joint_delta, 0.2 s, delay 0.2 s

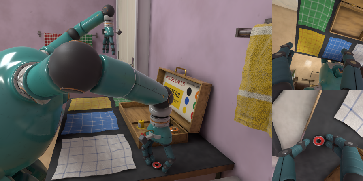R joints 62 110 -53 116 99 -66 -80, 397 -443 16, 1 1 -100, -30 95 0, 43, tips 0 -30 145, 12 29 146, -12 29 146. L joints 139 76 -72 91 -62 115 -37, 467 241 347, 0 0 -100, 0 -100 0, 126, tips 0 75 145, 12 -74 147, -12 -74 147. Torso joints 387. Base. Camera 80 -899 413, 44 86 -25, 89 -45 2

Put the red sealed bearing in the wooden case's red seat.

R499499499500499502500480t500506500i500495500m500495500 L500499500499500500500500 B500500500
